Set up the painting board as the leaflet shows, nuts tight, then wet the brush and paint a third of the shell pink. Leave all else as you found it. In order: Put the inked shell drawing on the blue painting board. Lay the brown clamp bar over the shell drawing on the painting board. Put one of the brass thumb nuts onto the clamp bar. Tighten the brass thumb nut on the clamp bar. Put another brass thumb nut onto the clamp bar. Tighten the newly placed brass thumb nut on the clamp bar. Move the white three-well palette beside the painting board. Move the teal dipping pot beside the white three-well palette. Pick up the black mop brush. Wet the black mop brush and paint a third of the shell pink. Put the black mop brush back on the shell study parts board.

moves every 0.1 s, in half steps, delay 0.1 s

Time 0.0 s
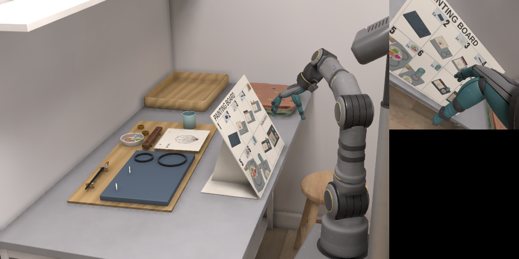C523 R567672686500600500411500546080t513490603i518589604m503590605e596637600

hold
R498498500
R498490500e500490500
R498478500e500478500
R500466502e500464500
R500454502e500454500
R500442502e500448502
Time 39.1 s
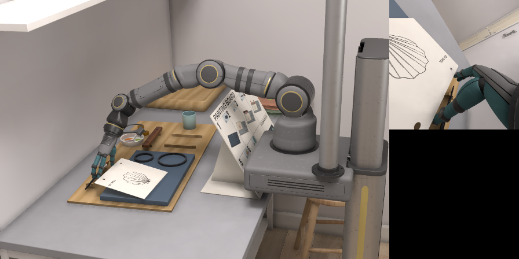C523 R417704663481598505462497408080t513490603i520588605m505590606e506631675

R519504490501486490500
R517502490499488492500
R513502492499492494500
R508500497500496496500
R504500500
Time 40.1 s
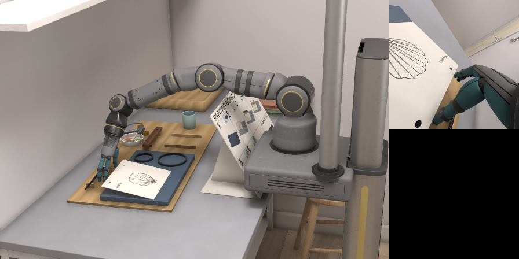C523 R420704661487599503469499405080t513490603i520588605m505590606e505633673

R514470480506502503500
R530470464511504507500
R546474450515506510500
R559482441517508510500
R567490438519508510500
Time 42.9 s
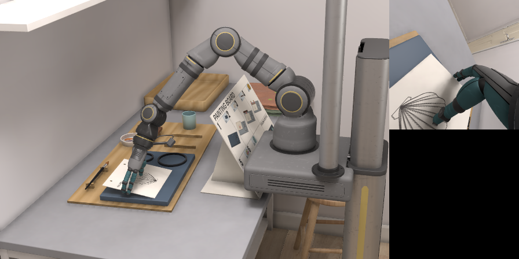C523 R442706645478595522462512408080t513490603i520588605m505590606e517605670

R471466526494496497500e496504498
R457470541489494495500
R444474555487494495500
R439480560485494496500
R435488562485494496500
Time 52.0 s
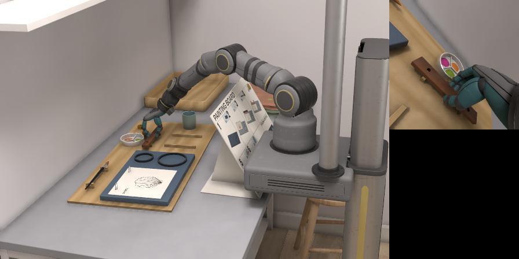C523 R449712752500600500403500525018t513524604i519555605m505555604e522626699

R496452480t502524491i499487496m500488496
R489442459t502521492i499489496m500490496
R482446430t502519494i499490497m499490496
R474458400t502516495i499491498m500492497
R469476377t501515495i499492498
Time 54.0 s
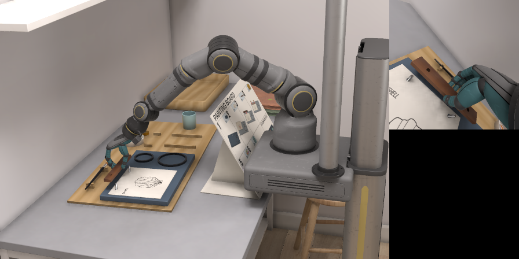C523 R427702665500600500403500525018t513524604i520555605m505555605e513608643

Rt502519493i498490496m500491496
hold
Rt502518494i499491497m500491497
Rt502520493i499490497m499491496
Rt502523492i499488497m499489496
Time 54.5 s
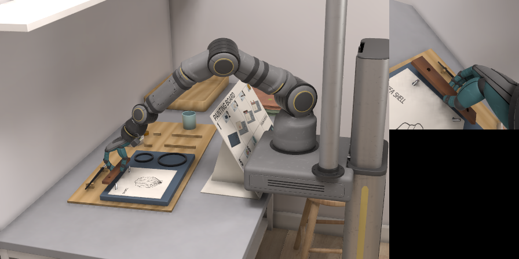C523 R427703663500600500403500525018t514524604i520555605m506555605e513609641

hold
hold
Rt502521492i498489496m500490496
Rt501519493i498490496m500491496
R500500502t501518494i498491497
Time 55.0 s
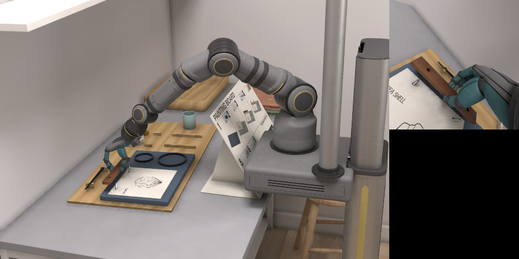C523 R427703663500600500403500525018t513524604i520555605m506555605e513609642

Rt501517495m499492497
Rt501519494m499491497
Ri499490497
Rt502520493
R506500501500498500500m500491496
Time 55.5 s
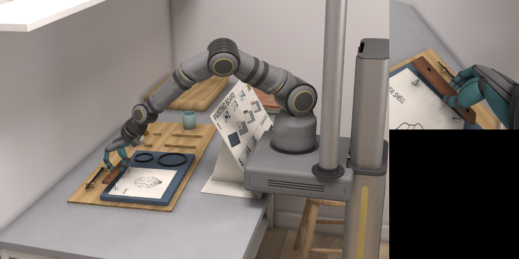C523 R427703664500600500403500525019t513524604i519555605m505555605e513609642

R512500501t501519493
R522502497500496498500
R526504497500496498500
R524506497
R516506498t502521493i499489497m499490496
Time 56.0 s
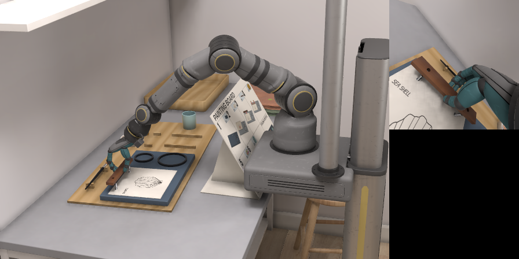C523 R430703663500600500403500523018t513524604i519555605m506555605e514607643

R510508499498498498500
R504508502
R502508502
R500508502t502520493i499490497
Rt501519494m500491497
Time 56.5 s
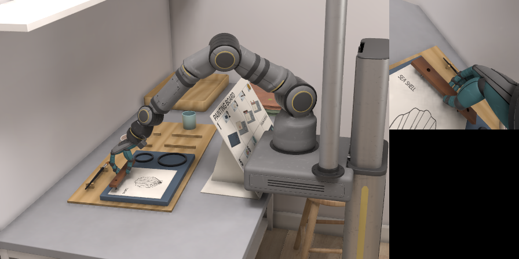C523 R431705663501600500403501522018t513524604i520555605m505555605e514606645

hold
Rt501518494i499491497
Rm500492496
Rt501517494
Rt501517495m499492497
R500502500t501518494
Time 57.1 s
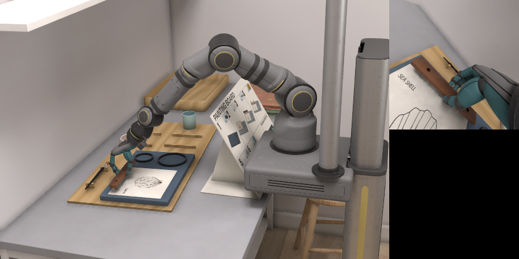C523 R431706663501600500403501522019t513524604i520555605m506555605e514606645

R500506500t502520493i498490497m499491496
R500512500502502500500
R500518502m500490496
R502520502t502521492
R500518502t502522492i499489496
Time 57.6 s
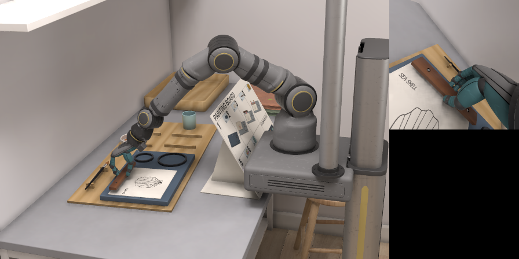C523 R431708663501600500403501523018t513524604i519555605m505555605e513608645

R500512502
hold
hold
hold
Rt501516495i499492498m500492497
Rt500506498i500497499m500497499
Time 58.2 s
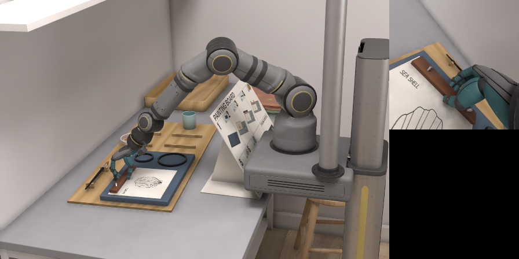C523 R431710663501600501403501523018t513524604i520555605m505555605e512609645

Rt500499500i500501500m500501500
Rt500499500i500501500m500501500
Rt500499500i500502500m500502500
Rt500498500i500502500m500502500
Rt500494500i500506500m500506500
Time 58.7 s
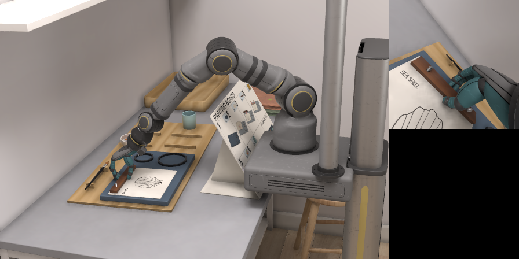C523 R431710663501600501403501523023t513521604i520557605m505557605e512609645

Rt500489500i500511500m500511500
Rt500485500i500516500m500515500
Rt500482500i500518500m500517500
Rt500482500i500519500m500518500
Rt500483499i500515499m500517500
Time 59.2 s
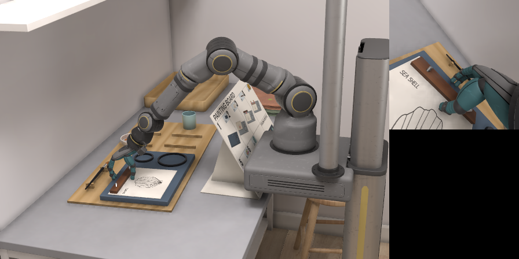C523 R431710663501600501403501523054t513506604i520574605m505573605e512609645

hold
Ri500503499
hold
hold
hold
hold
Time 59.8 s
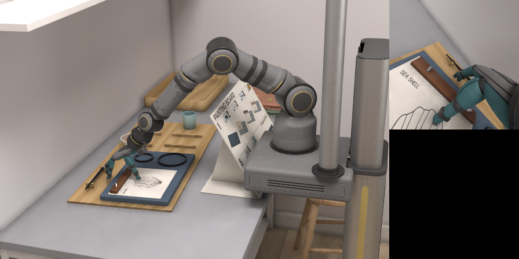C523 R431710663501600501403501523080t513490603i520589605m506589605e512609645

R500496502
R500486502500502500500
R500474504
R498460516500504500500
R496452537500506500500
R490456570500510500500
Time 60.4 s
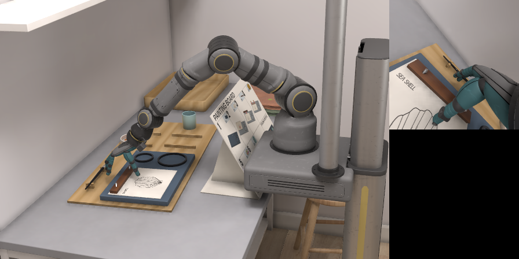C523 R431705665501600501403501525080t513490603i520589605m506589605e514607644

R485464598500512502500
R482480623500516502500
R480494635500518502500e476528551
R478506642500520500500
R479512643500520502500
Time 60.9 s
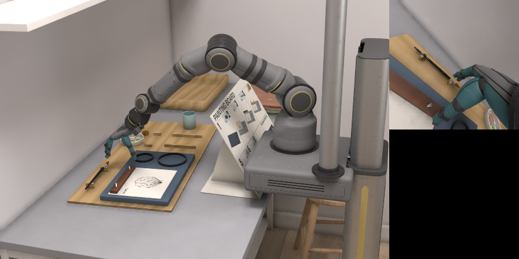C523 R428701687501600500406501535080t513490603i520589605m506589605e511610652

R479516643500520502500
R479516643500520502500
R480516639500520502500
R481516629500518502500
R486514604500514502500
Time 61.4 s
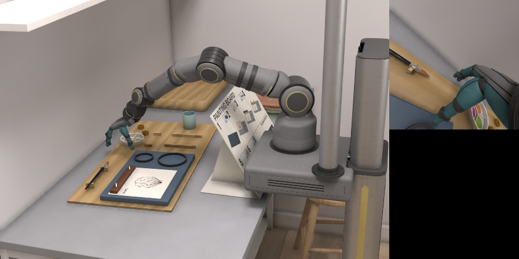C523 R423704715500600500412500548080t513490603i520589605m506589605e506623665

R489510578500510502500
R493506545500506502500
hold
R499500508
hold
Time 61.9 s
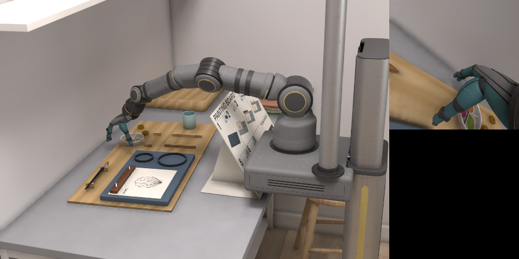C523 R422706725500600500414500552080t513490603i520589605m506589605e505630671

hold
hold
B500497500
B500488500
B499474500
B498460500
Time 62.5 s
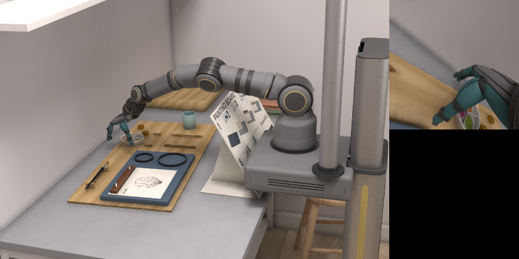C523 R423706729500600501414499552080t513490603i520589605m506589605e506630675

B497448500
B497440500
B497436500
B497435499
B497438499
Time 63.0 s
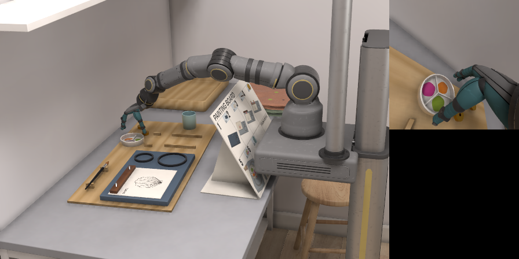C523 R434706758499600500415499552080t513490603i520589605m506589605e517630703

B497444500
B498453500
B498464500
B499479500
hold
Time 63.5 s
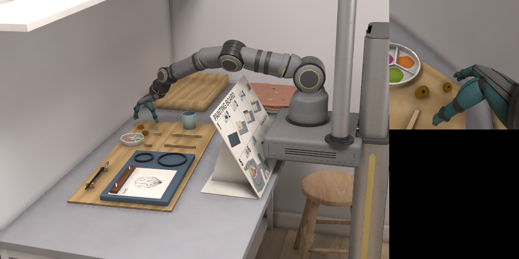C523 R443706779499600500415500552080t513490603i520589605m506589605e525630724

hold
hold
hold
hold
hold
